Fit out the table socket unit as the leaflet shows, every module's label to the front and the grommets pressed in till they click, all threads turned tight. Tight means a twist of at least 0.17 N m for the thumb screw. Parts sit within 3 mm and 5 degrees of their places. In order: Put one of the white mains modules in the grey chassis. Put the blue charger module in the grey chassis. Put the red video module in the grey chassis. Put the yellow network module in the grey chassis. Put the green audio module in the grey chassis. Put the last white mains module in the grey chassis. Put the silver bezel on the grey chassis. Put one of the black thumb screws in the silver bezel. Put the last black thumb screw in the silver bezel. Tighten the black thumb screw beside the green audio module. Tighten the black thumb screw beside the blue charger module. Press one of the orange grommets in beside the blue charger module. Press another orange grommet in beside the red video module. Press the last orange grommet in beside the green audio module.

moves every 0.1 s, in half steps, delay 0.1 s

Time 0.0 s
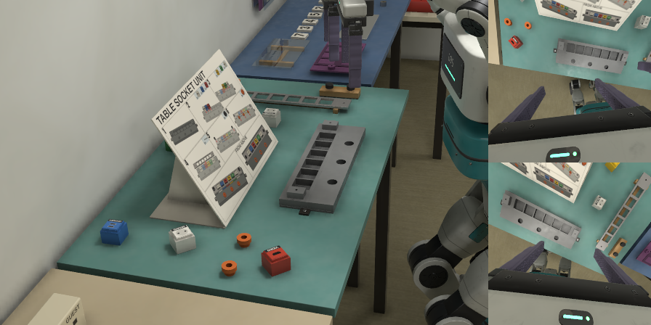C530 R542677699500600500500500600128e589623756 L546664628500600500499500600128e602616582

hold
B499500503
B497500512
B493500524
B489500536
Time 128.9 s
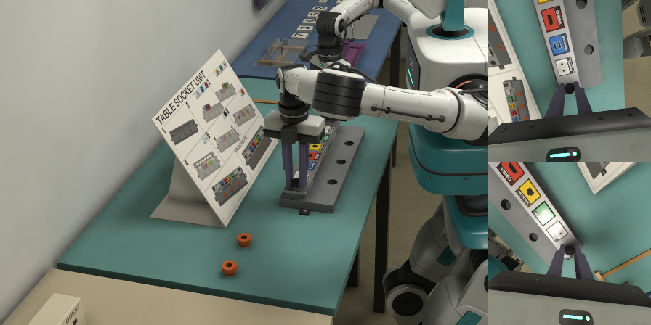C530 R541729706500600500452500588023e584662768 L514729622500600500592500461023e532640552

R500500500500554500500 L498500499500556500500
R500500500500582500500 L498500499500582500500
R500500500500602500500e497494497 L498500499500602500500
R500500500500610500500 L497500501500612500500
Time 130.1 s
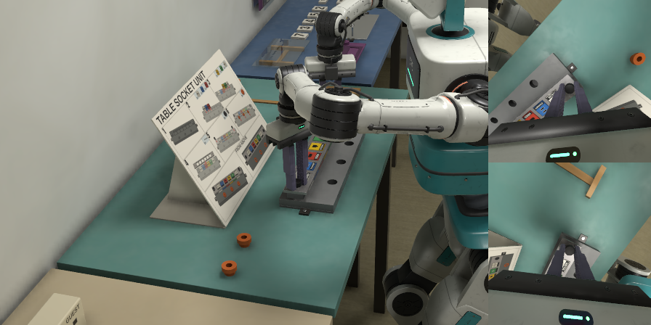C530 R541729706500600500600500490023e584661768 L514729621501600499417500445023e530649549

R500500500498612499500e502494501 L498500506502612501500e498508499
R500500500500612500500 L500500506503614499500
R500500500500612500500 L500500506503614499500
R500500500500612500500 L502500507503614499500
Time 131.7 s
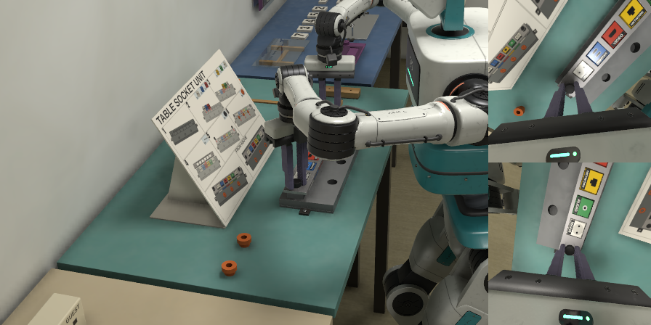C530 R541730706500600500403500523023e584660768 L514729622500600500590500543023e529658549

hold
hold
hold
hold
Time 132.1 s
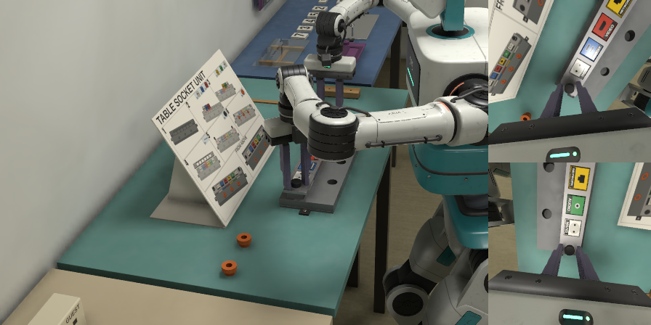C530 R541730706500600500406500533034e584660768 L514729622500600500594500533034e529658548

hold
hold
R500500500500474500500 L500500500500474500500e500488504
R500500500500444500500 L500500500500444500500
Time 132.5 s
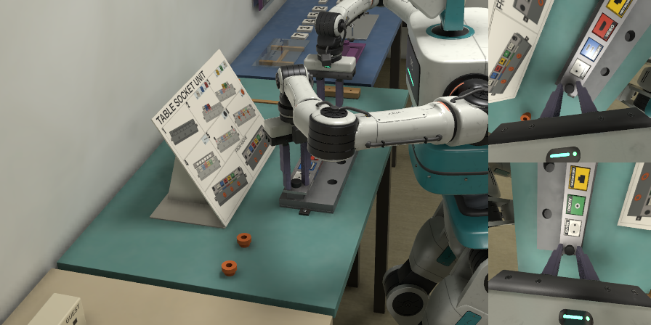C530 R541730706500600500403500526034e584660768 L514729622500600500591500541034e529657549

R500500500500418500500 L501500498500418500500
R500500500500400500500 L500500500500400500500
R500500500500390500500 L500500500500390500500
R500500500500388500500e503496503 L500500500500388500500
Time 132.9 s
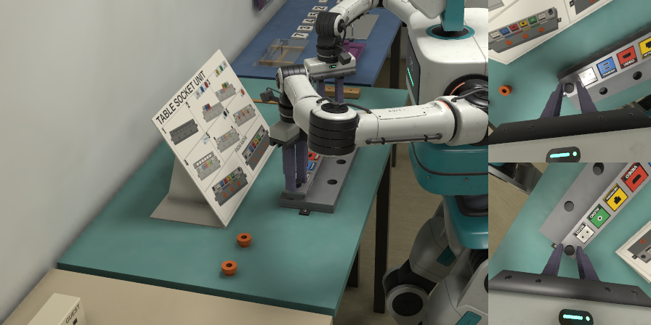C530 R541730706500600500406500466034e584661768 L514730622500600500552500585034e529656549

R500500500499388502500 L500500500500388500500
R500500500499388502500 L500500500500388500500
R500500500500388500500 L500500500500388500500e502488501
R500500500500388500500 L500500500500388500500
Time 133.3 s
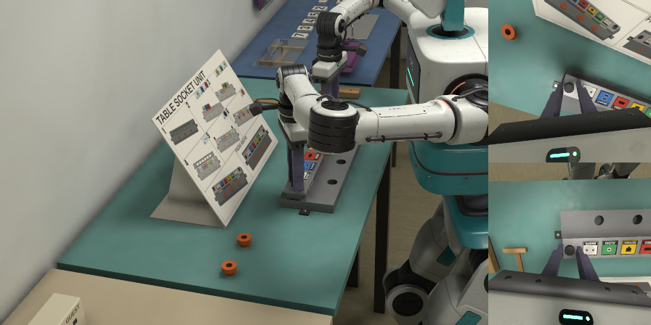C530 R541730706500600500463500407034e585661768 L514729622500600499470501596034e529655549

R500500500500388500500e497496497 L500500500500388500500
R500500500500388500500 L500500500502388501500
R500500500500388500500 L500500500502388501500
R500500500500388500500 L500500500500388500500e502488501
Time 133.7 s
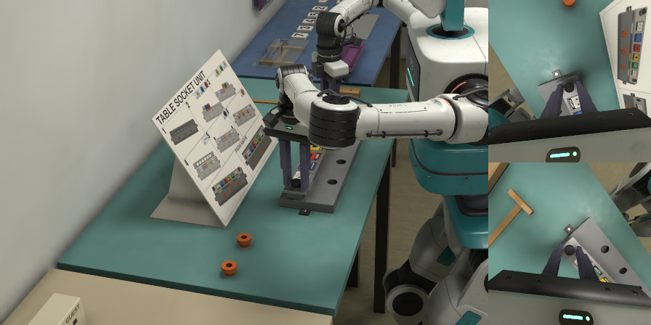C530 R541730706500600500545500411034e584661768 L514729622500600500409500541034e529653549

R500500500500388500500 L500500500500388500500
R500500500500388500500 L500500500500388500500
R500500500500388500500e500496500 L500500500500388500500e503488499
R500500500500388500500 L500500500500388500500
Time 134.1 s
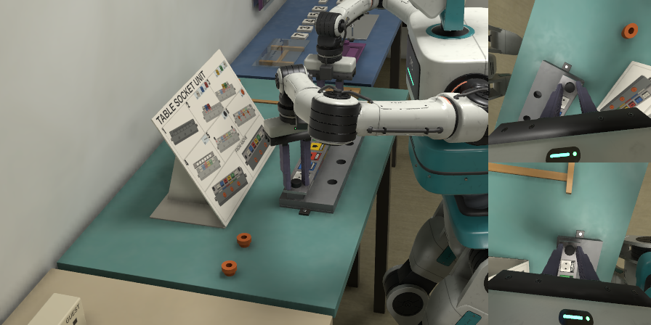C530 R541730706500600500599500485034e584661768 L514730622500600500414500449034e530650550

R500500500500388500500 L500500500500388500500
R500500500500388500500 L500500500500388500500e504484501
R500500500500388500500 L500500500500388500500
R502500501500388500500e501494498 L499500502500388500500
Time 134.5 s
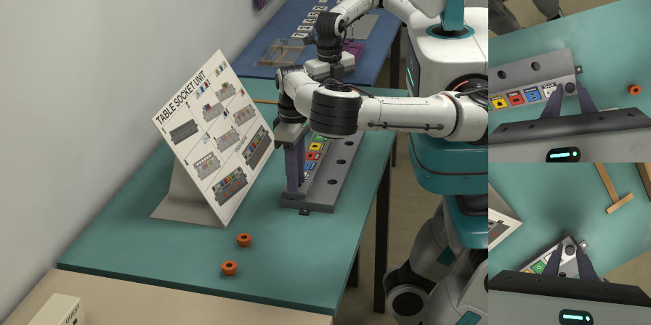C530 R541730706500600500583500556034e584662768 L514730622500600500471500404034e530648550

R500500500500388500500 L500500500500388500500
R500500500500388500500 L500500500500388500500
R500500500500388500500 L500500500500390500500e504478506
R500500500500392500500 L500500500500392500500
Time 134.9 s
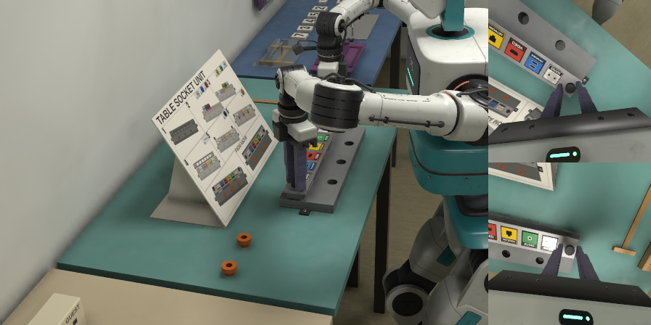C530 R541730706500600500513500599034e585661768 L514730622500600500552500415034e531645551

R500500500502408501500 L500498500500410500500
R500500500502432501466 L500500500500432500466
R500500500500462500500 L500500500500462500500
hold
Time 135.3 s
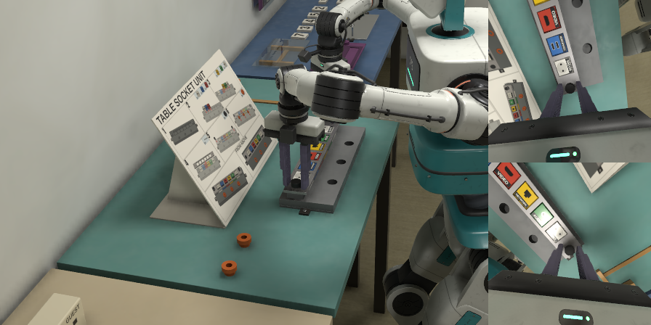C530 R541730706500600500452500588034e584662768 L514729622500600500592500461034e531641552

hold
hold
hold
hold
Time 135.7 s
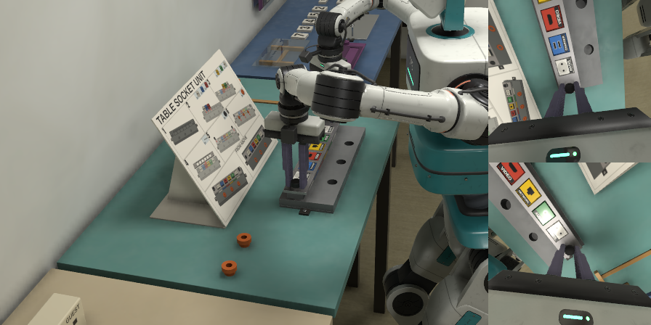C530 R541730706500600500452500588023e584662768 L514730622500600500592500461023e531641552

hold
R500500500500526500500 L500500500500526500500
R500500500500556500500 L500500500500554500500
R500500500500582500500 L498500499500582500500
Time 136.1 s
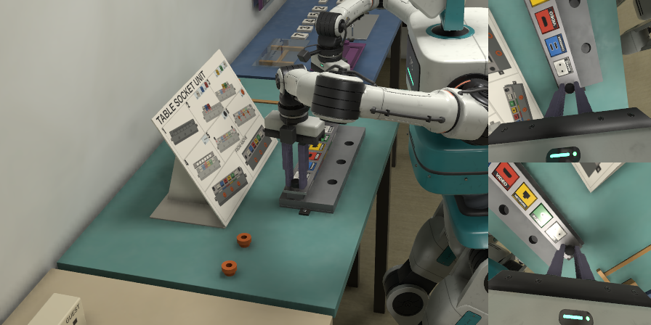C530 R541730706500600500464500593023e584662768 L514730622500600500586500449023e531641552

R500500500500600500500e502492501 L498500499500602500500
R500500500500610500500 L497500501500610500500
R500500500500612500500 L497500501500612500500e497512497
R500500500500612500500 L497500501500612500500
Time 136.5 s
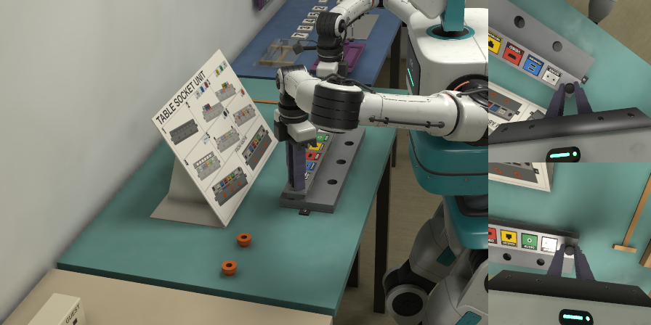C530 R541730706500600500548500588023e584661768 L514730622500600500517500401023e531646550

R500500500500612500500 L497500503500612500500
R500500500500612500500 L497500503502612501500
R500500500500612500500 L497500503502612501500e499510497
R500500500500612500500 L499500504502612501500
